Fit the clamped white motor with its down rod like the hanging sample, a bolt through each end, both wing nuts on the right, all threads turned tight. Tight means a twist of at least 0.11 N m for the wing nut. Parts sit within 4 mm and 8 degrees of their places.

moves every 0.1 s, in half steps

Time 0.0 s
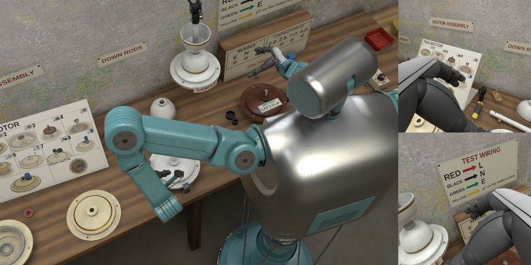C558 R551800510423560522529502596096t515488623i521606624m504606625e636820474 L465819418516568572594511469096t515512623i521394624m504394625e457729394

hold
R500506500 L500506500e502502488
R500520500e500520500 L500518500e507506467
R500536500e500536500 L500536500e509518455
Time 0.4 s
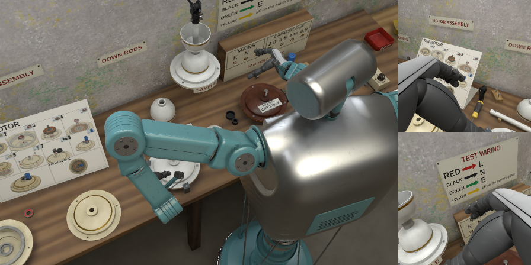C558 R551803510423560522529502596096t515488623i521606624m504606625e636822474 L465822418516567572594511469096t515512623i521394624m504394625e458730391

R500550500e501546498 L500548500e507534457
R500556500e504550498 L500556500e505544463
R500550500e500548500 L500550500e505542475
R500544500e497546503 L500544500e506538484
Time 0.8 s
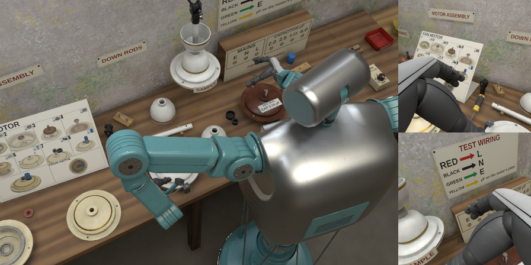C558 R551814510423560522529502596096t515488623i521606624m504606625e637832473 L465832418516567572594511469096t515512623i521394624m504394625e459739383

R500534500e491542508 L500534500e509528489
R500518500e491528508 L500518500e510514488
Le508500491
hold
